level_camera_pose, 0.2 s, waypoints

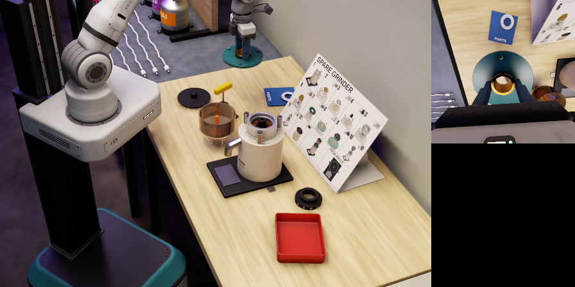R 91 1122 1811, 1 100 0, 35 0 -94, 51. Base. Camera 1343, 0 64 76, 100 0 0
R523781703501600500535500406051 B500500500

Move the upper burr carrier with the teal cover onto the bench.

R523791713500600500535500406041 B501500500
